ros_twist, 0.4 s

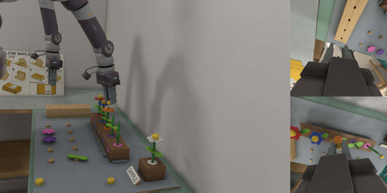R 543 34 187, 22 10 -97, 41 -91 0, 21. L 322 375 181, -1 0 -100, 18 -98 0, 33. Base. Camera 268 -1025 491, 36 90 -25, 93 -35 10

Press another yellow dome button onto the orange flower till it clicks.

right_twist: {linear: {x: -0.006, y: 0.010, z: -0.007}, angular: {x: -0.01, y: -0.01, z: 0.02}}
right_gripper: {position: 0.000}
left_twist: {linear: {x: 0.000, y: 0.000, z: 0.000}, angular: {x: 0.00, y: 0.00, z: 0.00}}
left_gripper: {position: 0.033}
cmd_vel: {linear: {x: 0.000, y: 0.000}, angular: {z: 0.000}}
